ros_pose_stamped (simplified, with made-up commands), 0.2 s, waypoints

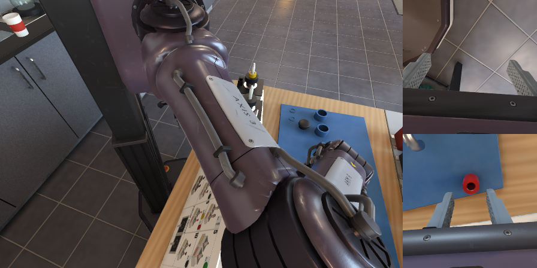R 316 -373 854, 0 0 -100, -60 -80 0, 46. L 60 329 544, 0 0 -100, 0 100 0, 110. Base. Camera 58 -538 1478, 9 62 -78, 98 -19 -3
right_pose: {position: {x: 0.3157, y: -0.3729, z: 0.8540}, orientation: {x: -0.950, y: 0.314, z: 0.002, w: 0.001}}
right_gripper: {position: 0.0459}
left_pose: {position: {x: 0.0604, y: 0.3294, z: 0.5441}, orientation: {x: 0.000, y: -1.000, z: -0.001, w: 0.001}}
left_gripper: {position: 0.1100}
base: {forward: 0.0000, left: 0.0000, turn_left: 0.000}

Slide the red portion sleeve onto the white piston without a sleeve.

right_pose: {position: {x: 0.3157, y: -0.3768, z: 0.8500}, orientation: {x: -0.949, y: 0.314, z: 0.001, w: 0.001}}
left_pose: {position: {x: 0.0601, y: 0.3294, z: 0.5441}, orientation: {x: 0.000, y: -1.000, z: 0.000, w: 0.000}}
